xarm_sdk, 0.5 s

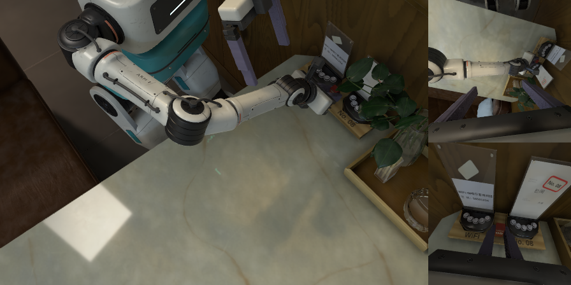R 506 180 47, 21 68 -71, 96 -29 0, 23. L 421 -48 387, 42 -8 -91, -6 99 -12, 128. Base. Camera 754 -599 1216, -33 34 -88, 80 60 -6
right.set_servo_cartesian([506.5, 179.6, 46.7, -180.0, -45.0, 72.9])
right.set_gripper_position(151)
left.set_servo_cartesian([420.9, -48.2, 387.4, -172.7, 24.1, -173.5])
left.set_gripper_position(848)
base.move(0.0, 0.0, 0.0)

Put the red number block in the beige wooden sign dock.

right.set_servo_cartesian([506.0, 178.9, 46.0, -179.8, -44.8, 72.7])
right.set_gripper_position(264)
left.set_servo_cartesian([421.0, -48.2, 387.4, -172.7, 24.1, -173.5])
base.move(0.0, -0.1, 0.0)
